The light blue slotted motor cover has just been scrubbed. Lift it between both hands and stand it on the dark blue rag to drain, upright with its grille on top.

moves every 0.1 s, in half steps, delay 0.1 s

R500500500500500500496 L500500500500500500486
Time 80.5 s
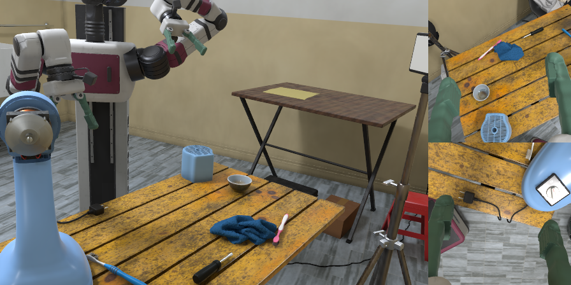C519 R419577485523596485442501419100e370558527 L483529562548556432420496440100e502505637

L499498498500502500500
R501502502500498500493 L498496494500504500471
R502506503500496497500 L497490482500510500500
R503510505499492496491 L494482467501516502460
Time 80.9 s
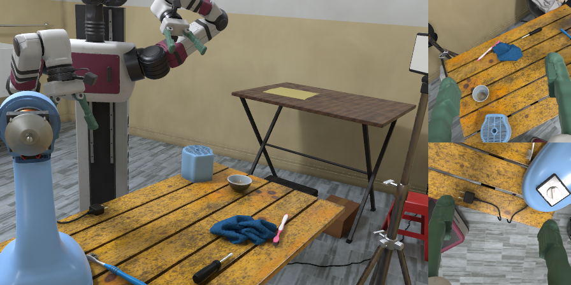C519 R420577485523596486443502418095e370558527 L483529561546556431419496442097e503506637

R505514507501488494500 L494476453501524502463
R507518510503486493496 L495470440498530501460
R511520512501484492500 L499466430497532502466
R510522515500484490496 L506466425497532502461
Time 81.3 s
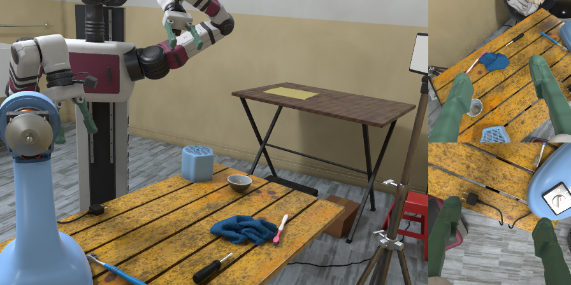C519 R421581487529595489451505413085e369562527 L482523550531556423409494459063e509509629

R508522514500484490500 L511470426494530502500
R509520516500482490497 L516476425493528500464e532540438
R510520515500482490500 L524484422493524500500e521534453
R509518516499484488500 L532490424491520501500e520540452
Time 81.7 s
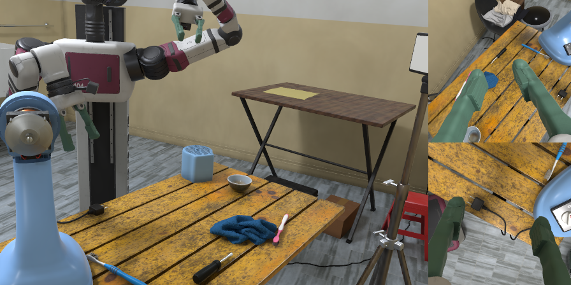C519 R423585490538592493463508407078e368568529 L486517533512554417402492481027e516516615

R507516517499484488500 L538498425491518501500e518548446
R507516517499484488500 L544510423493516500500e517552444
R507516517499484488500 L548524422494514499500e512554448
R507516517499484488500 L551536423497512500500e508558448
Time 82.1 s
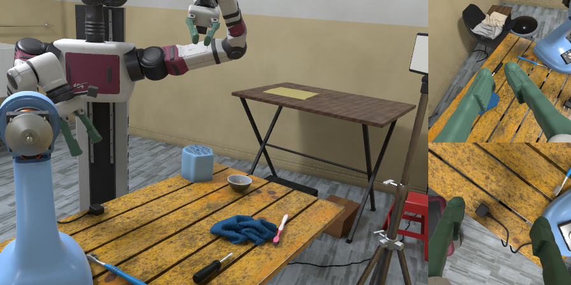C519 R425589494546589497475509404078e366574531 L495519516500551414401490495014e520526604

R507514517499484488500 L551548427499510498500e503560452
R505514518498486487500 L554562430498508497500
R505512518498486487500 L553578433500506497500
R505510518498486487500 L553590436502504496500
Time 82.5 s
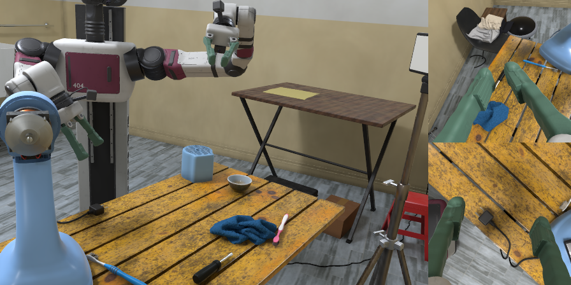C519 R426592498555584501487510401078e365580534 L506531500493550414400491503014e521540593

R505512518498486487500 L549604441504504495500
R504510519498488487500 L544618447508504494500
R504508519496488488500 L539632455511504495500
R504508519496488488500 L531644464513504494500
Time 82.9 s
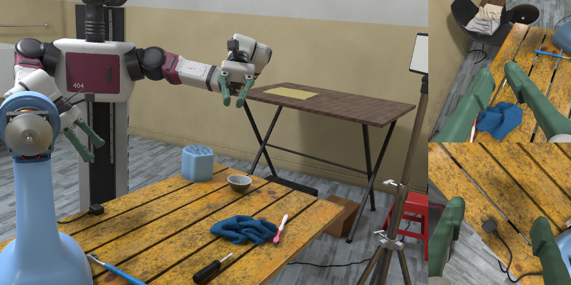C519 R427595502562578505498508400078e363586537 L517555487491555417400494507014e518555584

R504508519497488485500 L520656473514506492500
R502506520497488485500 L512666482517508493500
R501506519496490488500 L500670493519510492500
R501504519495490486500 L488672504519510492500
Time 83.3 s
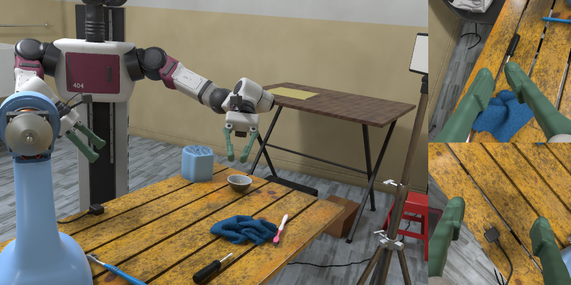C519 R428596506570571509508505400078e362591541 L521591482489565425401498513014e512570579

R500504517496490488500 L482656513518510495500
R500502514496492491500 L478630518517510496500
R500502510497496492500 L480596517514508495500
R500500507499498496500 L485562513508506497500
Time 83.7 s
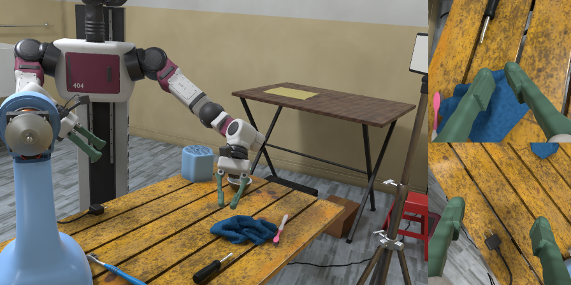C519 R428597509575566511514500401078e361595544 L516623484486575435402499521014e505582576

R501500504500498497500 L491532509503504498500
L497512502
hold
hold
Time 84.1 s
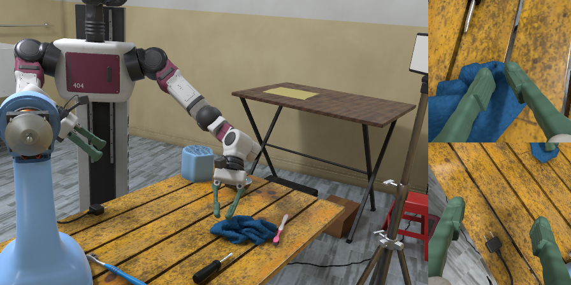C519 R428597510576564512515500401078e361596545 L515630486485576437403500523014e502586576

hold
hold
hold
L500498500
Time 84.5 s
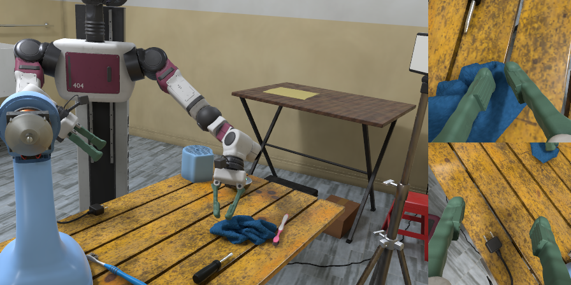C519 R428597510576564512515500401078e361596545 L515629486485576437403500523014e502586576

hold
L500498500
hold
hold
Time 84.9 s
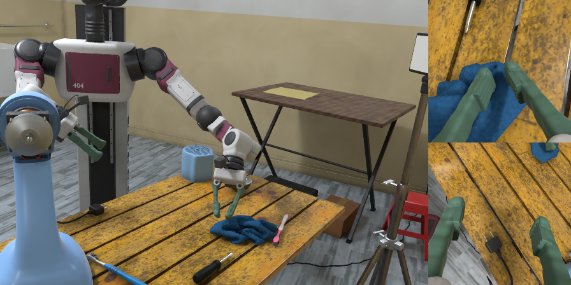C519 R428597510576564512515500401078e361596545 L515629486485576437403500523014e502585576

L498502501503500500500
L497514502504500499500
L495526503506502498500
L496536505509504499500
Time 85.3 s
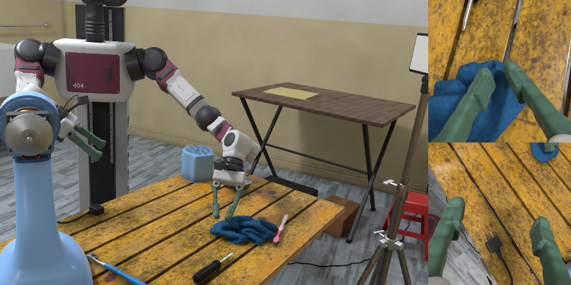C519 R428597510576564512515500401078e361596545 L514631486485578439403500523014e502585575

L495540506510504498500
L495538506508502497500
L498534504506500498500
L500526503
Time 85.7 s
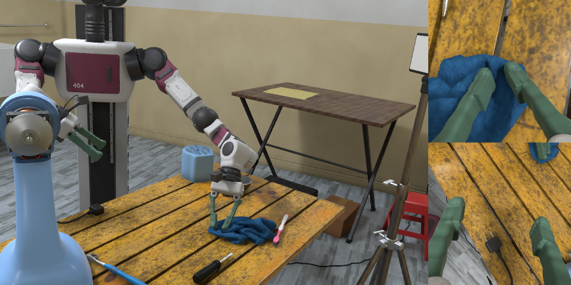C519 R428597510576564512515500401078e361596545 L513640487485582444403500525014e499586573

L500522503
L498520501
L500518503
L500516503
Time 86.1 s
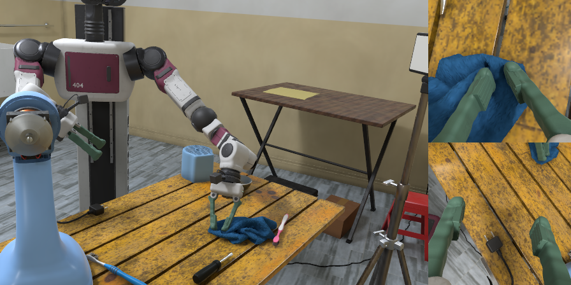C519 R428597511576564512515500401078e361596545 L513640487486582444403501525013e498586571

hold
L500514503
hold
hold
